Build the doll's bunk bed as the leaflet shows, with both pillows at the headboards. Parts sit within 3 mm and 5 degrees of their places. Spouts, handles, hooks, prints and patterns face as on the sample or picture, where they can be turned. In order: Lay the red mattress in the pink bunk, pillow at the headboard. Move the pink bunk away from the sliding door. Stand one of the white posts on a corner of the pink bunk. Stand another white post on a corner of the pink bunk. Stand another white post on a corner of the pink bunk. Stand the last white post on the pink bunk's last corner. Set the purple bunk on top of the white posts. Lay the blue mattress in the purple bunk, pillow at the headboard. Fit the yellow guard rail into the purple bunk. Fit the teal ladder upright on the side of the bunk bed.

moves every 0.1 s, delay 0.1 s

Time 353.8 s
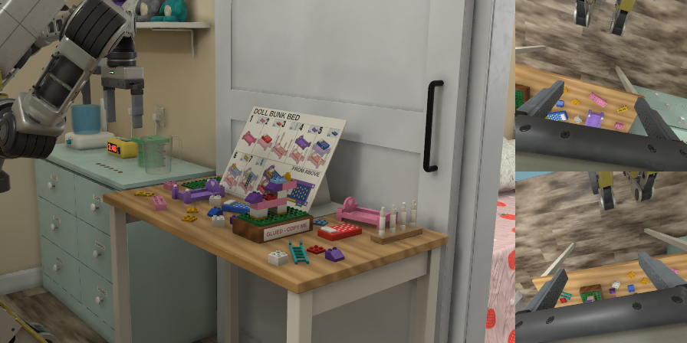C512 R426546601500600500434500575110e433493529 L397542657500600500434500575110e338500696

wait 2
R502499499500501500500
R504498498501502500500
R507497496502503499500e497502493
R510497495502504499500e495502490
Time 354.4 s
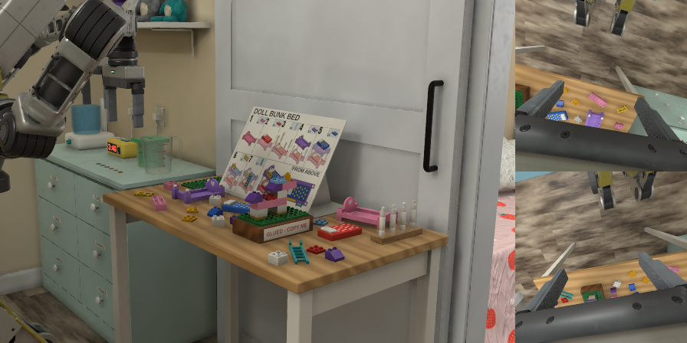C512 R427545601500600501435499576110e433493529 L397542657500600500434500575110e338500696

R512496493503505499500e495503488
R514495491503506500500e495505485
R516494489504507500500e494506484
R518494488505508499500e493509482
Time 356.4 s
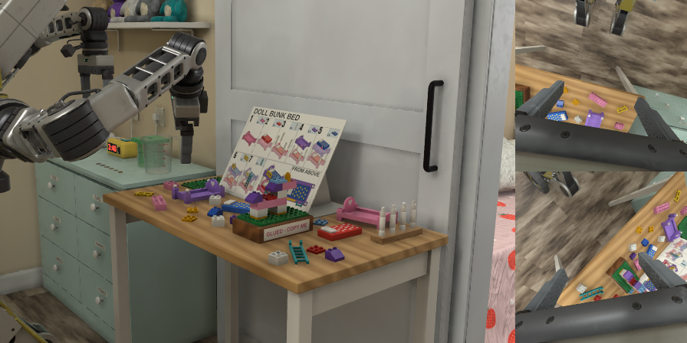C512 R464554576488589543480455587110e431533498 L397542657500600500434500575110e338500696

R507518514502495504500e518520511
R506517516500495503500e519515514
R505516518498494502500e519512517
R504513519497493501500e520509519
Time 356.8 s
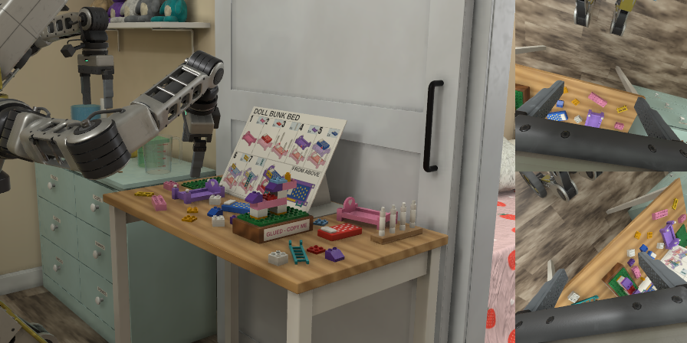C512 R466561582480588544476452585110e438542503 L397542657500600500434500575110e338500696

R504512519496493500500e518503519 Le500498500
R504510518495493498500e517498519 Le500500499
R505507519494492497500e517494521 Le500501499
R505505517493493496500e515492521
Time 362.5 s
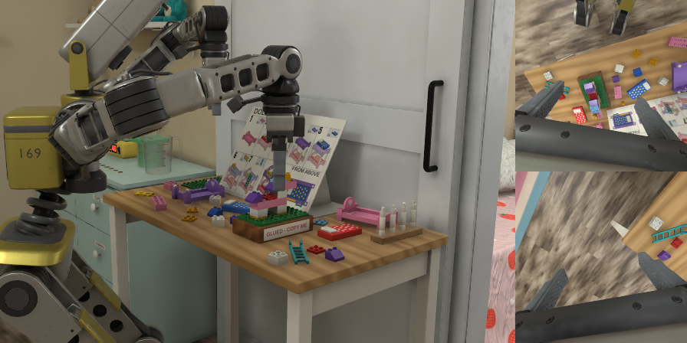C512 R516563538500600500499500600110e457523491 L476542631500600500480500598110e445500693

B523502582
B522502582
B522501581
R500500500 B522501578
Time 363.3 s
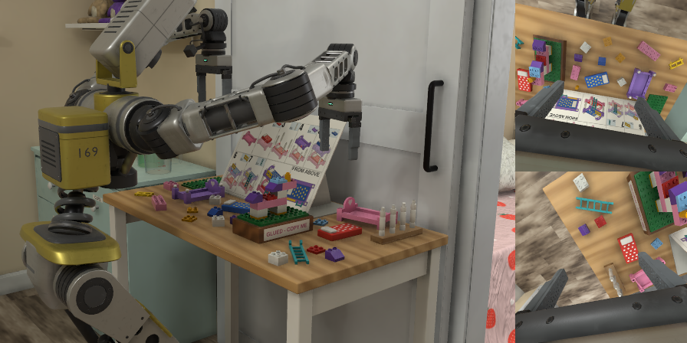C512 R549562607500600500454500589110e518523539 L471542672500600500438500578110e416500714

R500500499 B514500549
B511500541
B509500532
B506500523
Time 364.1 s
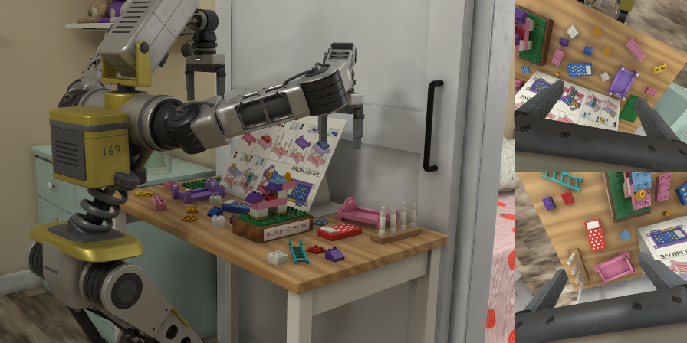C512 R552562635500600500439500580110e535523567 L465542686500600500425500567110e401500718

hold
hold
R502508500500500500462
R503518500
R506533500
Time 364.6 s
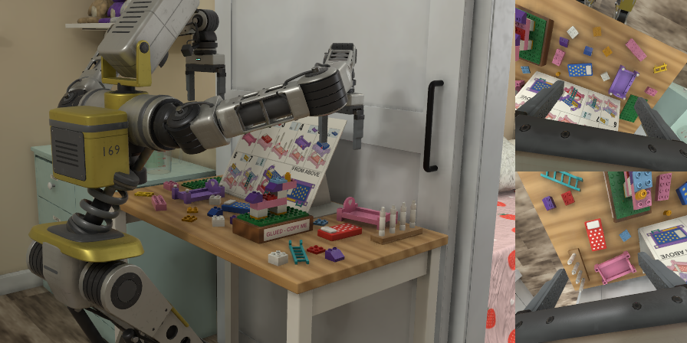C512 R553564635500600500440500580096e535523566 L465542686500600500425500567110e401500718

R508544500
R509551500500501500500
R509553500
R508554500e503512502
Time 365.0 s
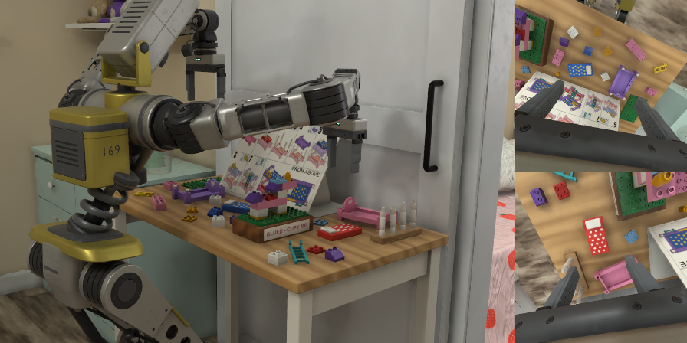C512 R556581635500600500440500580072e537530565 L465542686500600500425500567110e401500718

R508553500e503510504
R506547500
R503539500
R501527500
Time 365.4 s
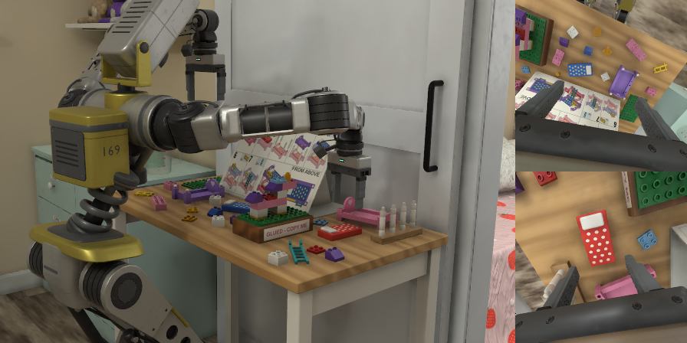C512 R559603635500600500440500580072e538535567 L465542686500600500425500567110e401500718

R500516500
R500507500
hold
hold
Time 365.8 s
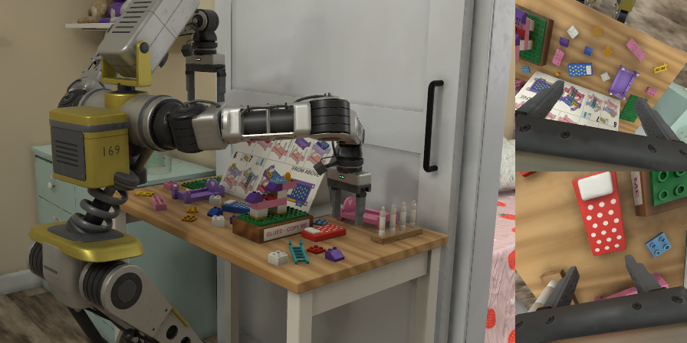C512 R559611635500600500440500580072e539537568 L465542686500600500425500567110e401500718

hold
R495497500
R490493499
R481488498
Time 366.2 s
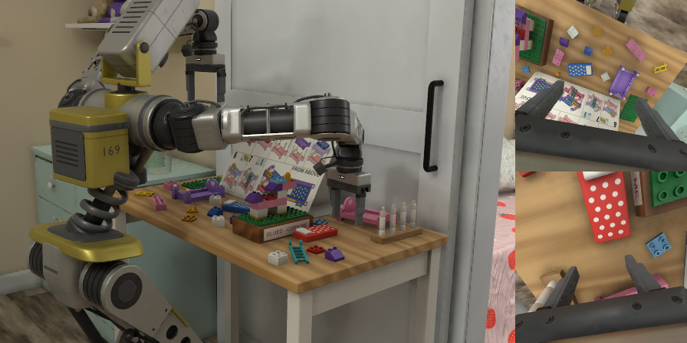C512 R558611635500600500440500580072e539537568 L465542686500600500425500567110e401500718

R475487498
R478496498
R485508499
R492513499
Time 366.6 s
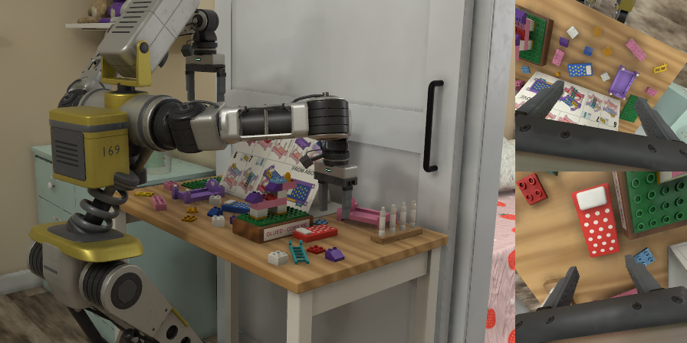C512 R550607634500600500440500580072e537537564 L465542686500600500425500567110e401500718

R497511500
hold
hold
hold
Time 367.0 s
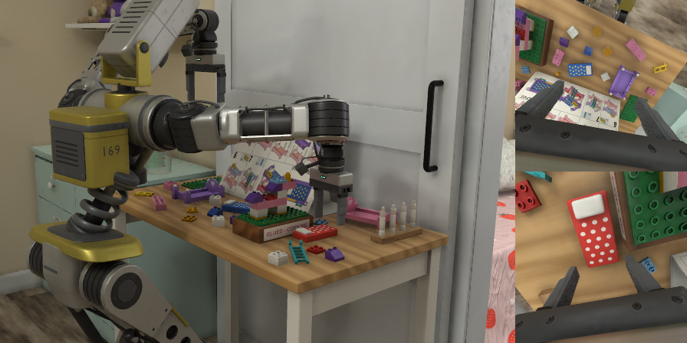C512 R548611634500600500440500580072e538538565 L465542686500600500425500567110e401500718

R498504499
R496507499
R496511499
R498512499
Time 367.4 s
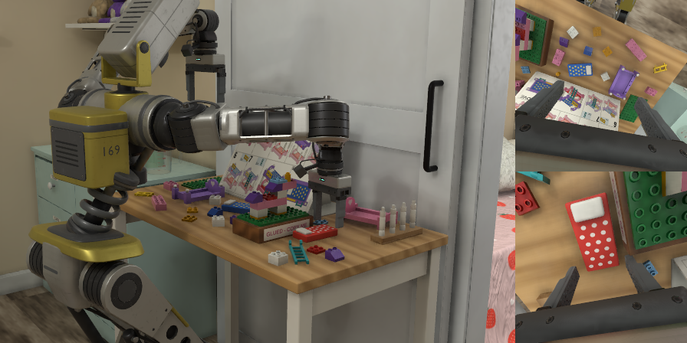C512 R546614633500600500440500580072e538538565 L465542686500600500425500567110e401500718

R499510499500499500500e501500504
R500507500e501499504
Re500499501
hold
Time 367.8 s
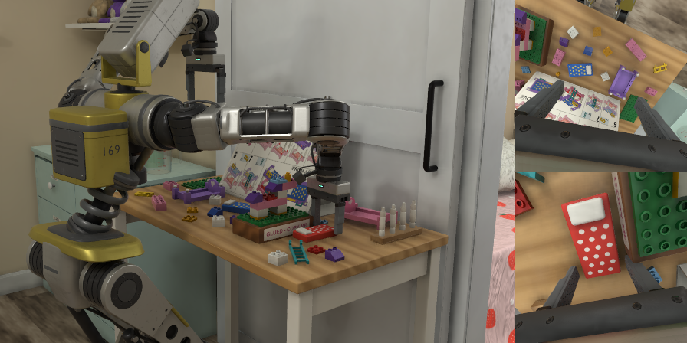C512 R546617633500600500440500580072e538538566 L465542686500600500425500567110e401500718

R500501500
R500501500500501500460
R500501500500500500460
R500501500499500500460
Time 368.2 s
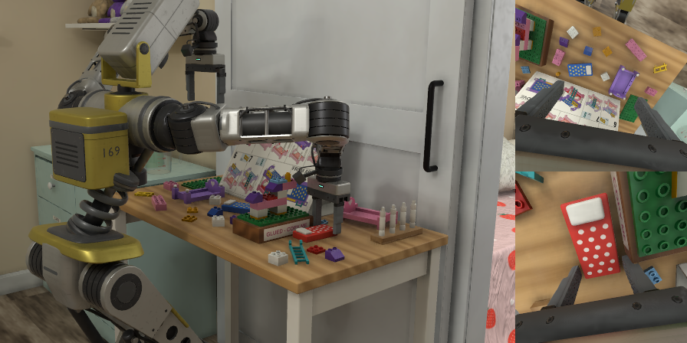C512 R546617634500600501440499580054e538538565 L465542686500600500425500567110e401500718

R500501499499500500490
R500501499500500500490
R500501499500500500490
hold
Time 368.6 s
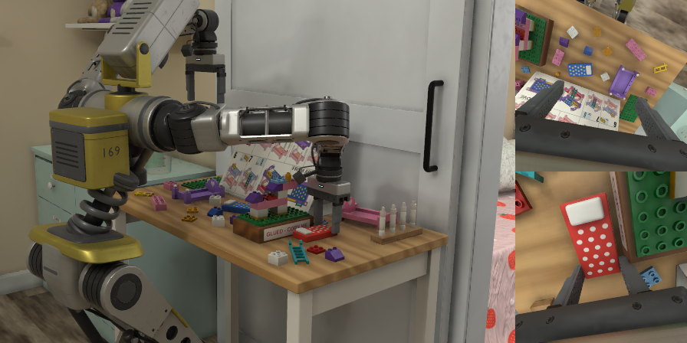C512 R546617634500600501440499580054e538538566 L465542686500600500425500567110e401500718

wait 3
R500493500
R502484499499502500500
R509473499500510500500
R518467499500519500500
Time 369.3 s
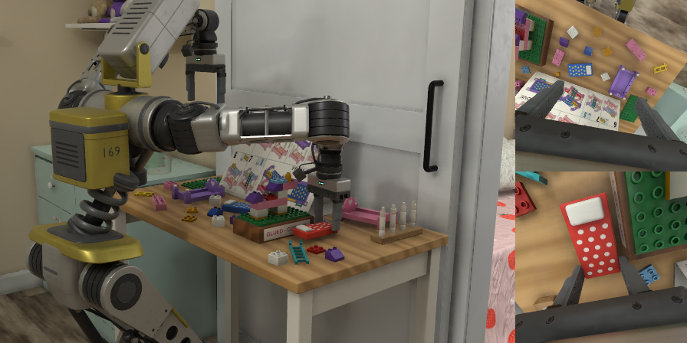C512 R546614633500600500440500580054e538538565 L465542686500600500425500567110e401500717

R532469497500528500500
R543476496500533500500
R547481501500535500500e504491515
R546483509500536499500e506488525
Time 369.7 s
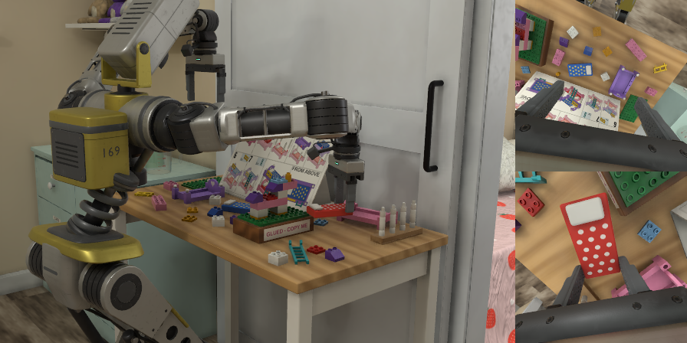C512 R559602632499600500475499597054e537536564 L465542686500600500425500567110e401500718

R540483521499536499500
R534485531500536499500
R528488540500534499500
R523495541500531499500
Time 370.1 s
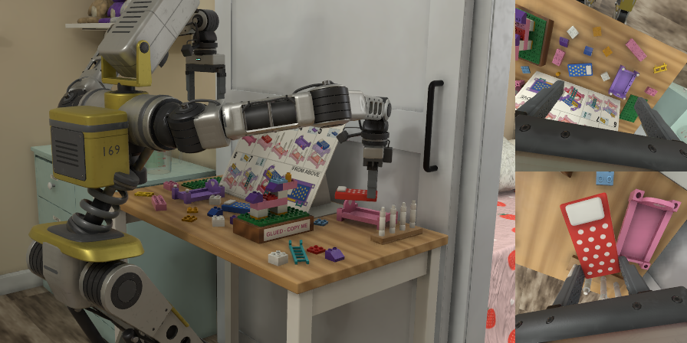C512 R576594640499600500528500596054e540531579 L465542686500600500425500567110e401500718

R516507532500524499500
R509518518500517499500
R504519507501509500500
R501513502
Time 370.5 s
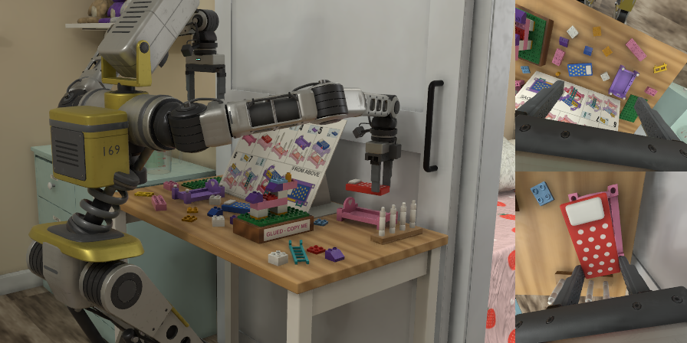C512 R583596654500600500561500579054e540533597 L465542686500600500425500567110e401500718

R500506501
hold
hold
hold
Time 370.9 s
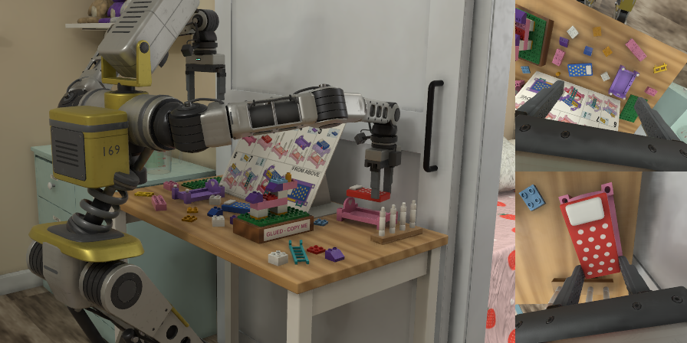C512 R583600654500600500563500578054e540535597 L465542686500600500425500567110e401500718

R500503500
R499507500499500499500
R499513501
R499517501
R500519501
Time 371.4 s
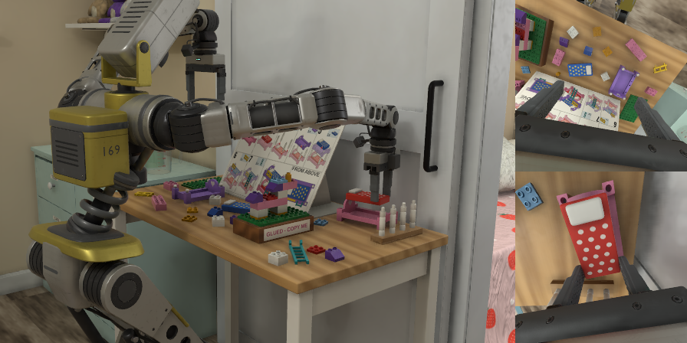C512 R583603654501600500563500578054e540536598 L465542686500600500425500567110e401500718

R500519500
R500515500
R499512500
R500508500
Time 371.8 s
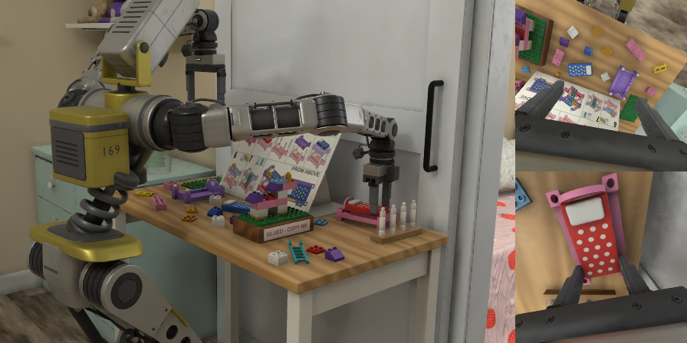C512 R583611654501600499563500578054e540539599 L465542686500600500425500567110e401500718

R500506500
hold
hold
hold
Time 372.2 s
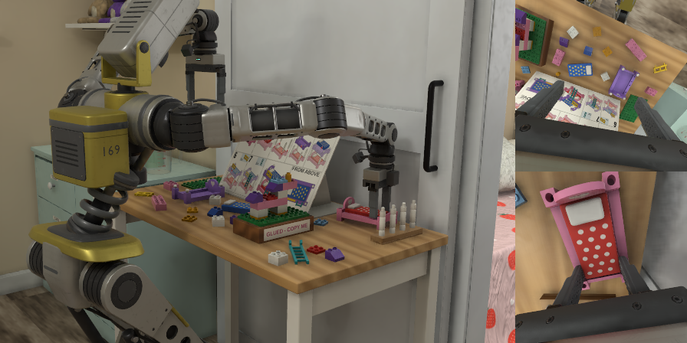C512 R583613655500600500563500578054e540540599 L465542686500600500425500567110e401500718

R500501500500500500511
hold
hold
hold
hold
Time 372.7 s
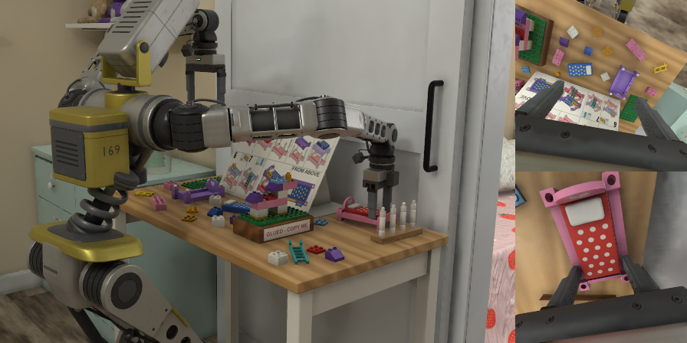C512 R583613655500600500563500578065e540541599 L465542686500600500425500567110e401500718

hold
R500496500
R500489500
R499479500e499486498
R498470502
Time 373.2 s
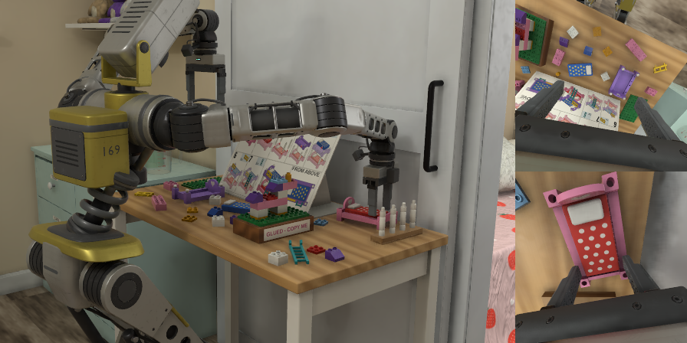C512 R583609654501600500563500578065e540538598 L465542686500600500425500567110e401500718

R496471504500500500537
R495482504
R496495503500500501500
R498504502
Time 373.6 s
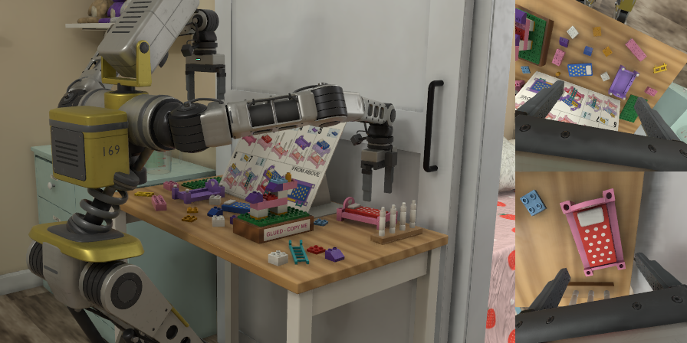C512 R581600656501600500563500578102e540534598 L465542686500600500425500567110e401500718

R500507500
hold
R500502500
R500501500
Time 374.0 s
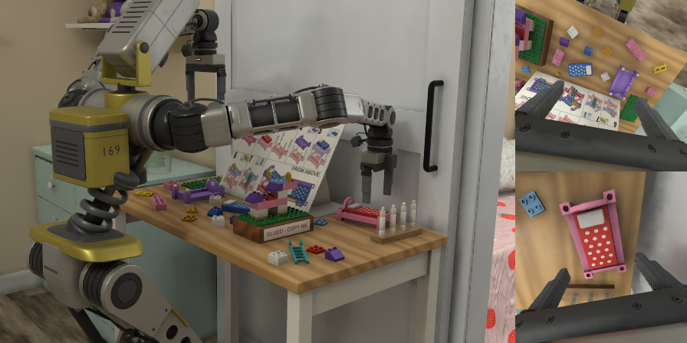C512 R581602656500600500563500578102e540535598 L465542686500600500425500567110e401500718

hold
R500503500
R500508500
R501515500
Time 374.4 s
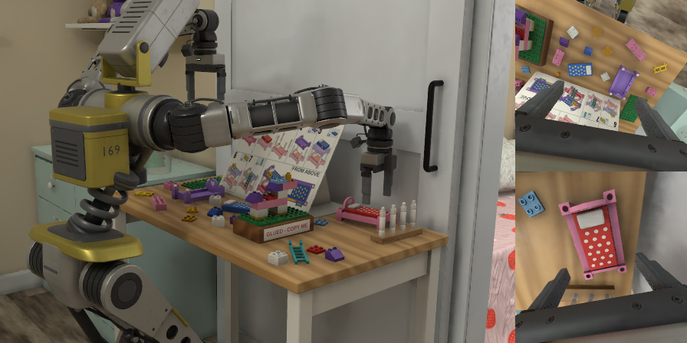C512 R581603656500600500563500578102e540535598 L465542686500600500425500567110e401500718

R501519500
R500521499
R500520499
R500518500
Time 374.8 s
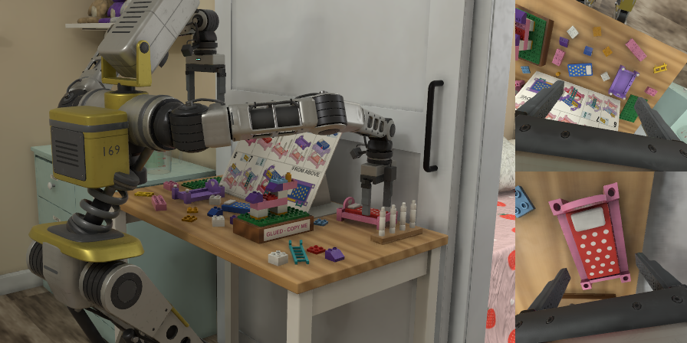C512 R581611656500600500563500578102e540538599 L465542686500600500425500567110e401500718

R501513501
R500509500
R500506500
R500504500
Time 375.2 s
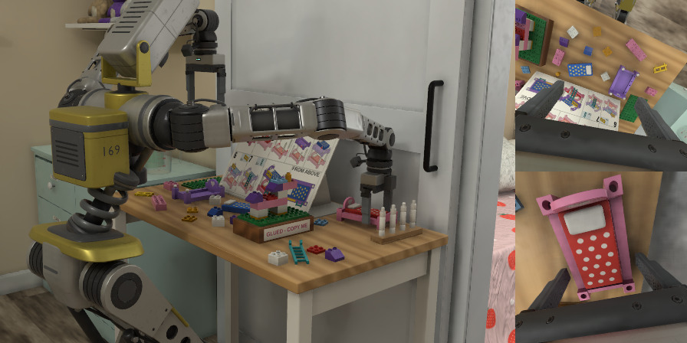C512 R581617656500600500563500578102e540541600 L465542686500600500425500567110e401500718

hold
hold
R500500500500500500460
R500500500500500500460
R500500500500500500460
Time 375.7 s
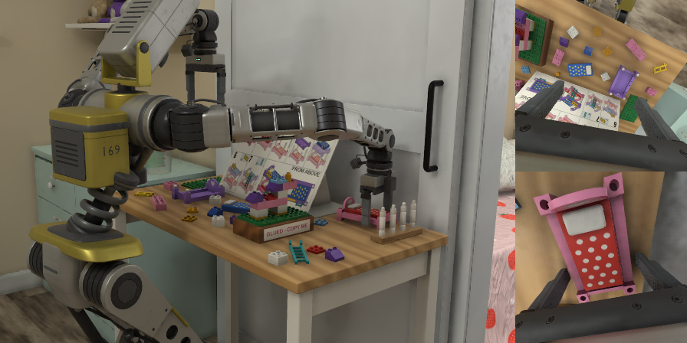C512 R582617656500600500563500578094e540542600 L465542686500600500425500567110e401500718

R500500500500500500490
R500500500500500500490
R500500500500500500490
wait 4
R500493500
R499485499500498500500
R496476495500488500500
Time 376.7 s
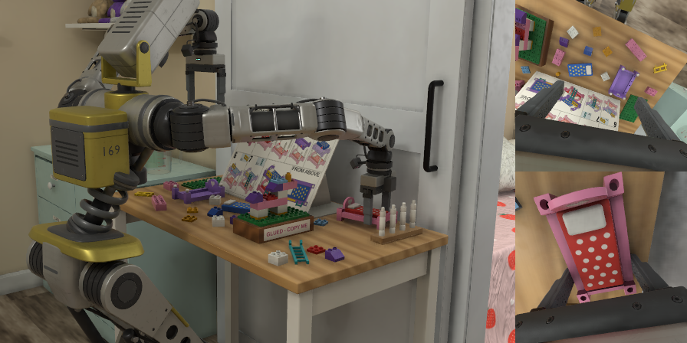C512 R582616656500600500563500578083e540542600 L465542686500600500425500567110e401500718

R492472490500477500500
R487476484500470500500
R482485478500467500500
R480492475500466500500e499492465
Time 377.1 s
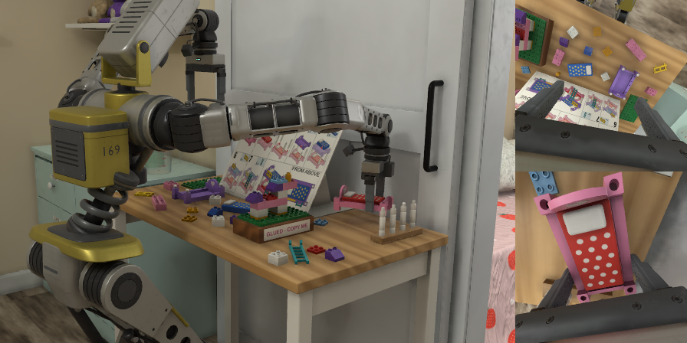C512 R578606652500600500537500593083e541536592 L465542686500600500425500567110e401500718

R480498476500466501500
R483508480500470501500
R488518485499475501500
R494521492499485500500
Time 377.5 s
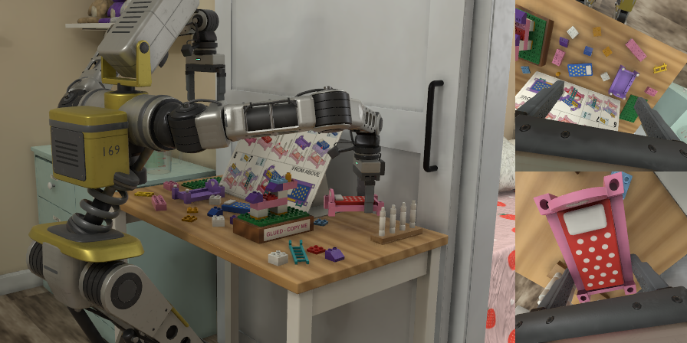C512 R570606642500600501489499599083e540535578 L465542686500600500425500567110e401500718

R498519498
R500516500
R500513500
R500510501
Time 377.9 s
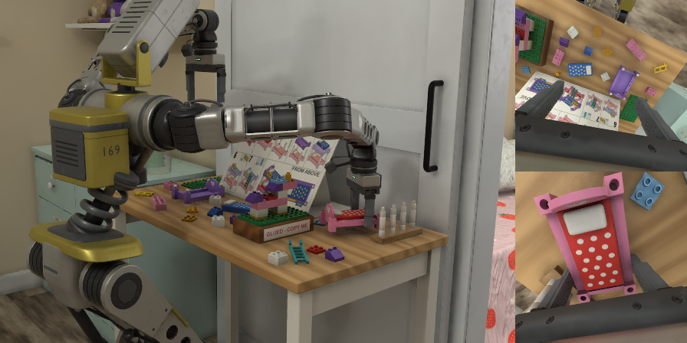C512 R569614640500600500476500597083e540538577 L465542686500600500425500567110e401500718

R500508500
R500504500
hold
hold
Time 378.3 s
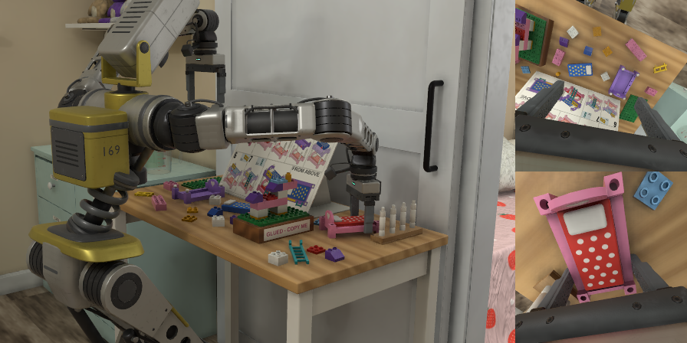C512 R569617640500600500476500597083e541539578 L465542686500600500425500567110e401500718

R500500500500500500512
hold
hold
hold
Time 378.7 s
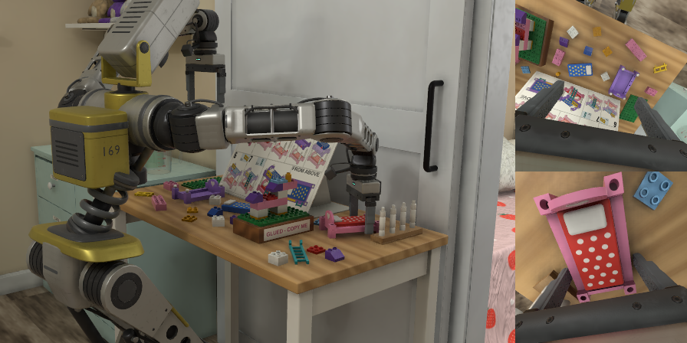C512 R569617640500600500477500597095e541539578 L465542686500600500425500567110e401500718

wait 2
R500497500
R500490500
R500480500
R500471500
R501463497500501500460e497487492
